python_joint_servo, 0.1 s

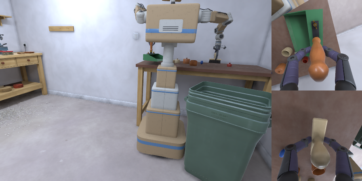R joints 96 55 -126 69 -66 16 -73, 375 -519 948, -8 2 -100, -100 4 8, 29, tips 0 -21 145, 0 25 146. L joints 119 22 -122 101 -66 21 49, 408 217 1086, 2 2 -100, 45 89 3, 25, tips 0 22 146, 0 -20 146. Torso joints 618. Base. Camera -1483 -24 1116, 93 21 -32, 23 -97 2
right.servo_j([1.683, 0.965, -2.192, 1.202, -1.159, 0.286, -1.272])
right.gripper.move(0.029)
right.move_thumb(0.000, -0.021, 0.145)
right.move_index(0.000, 0.025, 0.146)
left.servo_j([2.082, 0.382, -2.131, 1.757, -1.152, 0.368, 0.861])
left.gripper.move(0.025)
left.move_thumb(0.000, 0.022, 0.146)
left.move_index(0.000, -0.020, 0.146)
torso.move(0.618)
base.move(0.000, 0.000, 0.000)

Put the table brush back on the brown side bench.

right.servo_j([1.633, 0.949, -2.189, 1.173, -1.117, 0.286, -1.271])
right.gripper.move(0.014)
right.move_thumb(0.000, 0.006, 0.132)
right.move_index(0.000, -0.017, 0.125)
left.servo_j([2.047, 0.381, -2.137, 1.750, -1.136, 0.338, 0.859])
left.gripper.move(0.010)
left.move_thumb(0.000, -0.004, 0.135)
left.move_index(0.000, 0.022, 0.118)
